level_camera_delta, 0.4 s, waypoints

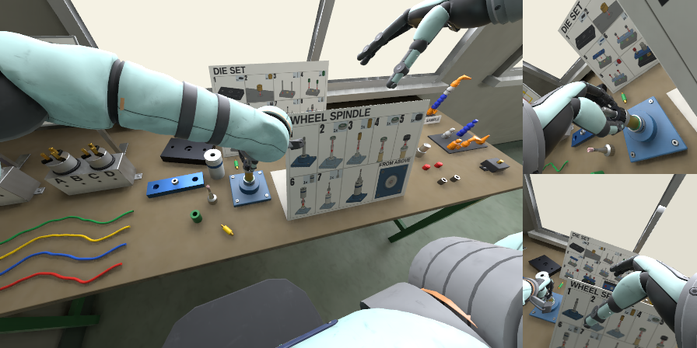R 194 107 312, -47 88 -3, -7 0 100, 81, tips 13 -10 103, 18 89 104, 3 90 105. L -18 363 323, 0 100 0, 49 0 -87, 24, tips 12 -20 104, 21 -57 105, 5 -57 104. Base. Head -19 44. Camera 492, 4 79 62, 100 -5 0

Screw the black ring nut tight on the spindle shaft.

R499500500500500500500t500500500i500500500 L500501500499581499485t502481494i498511497m500508497
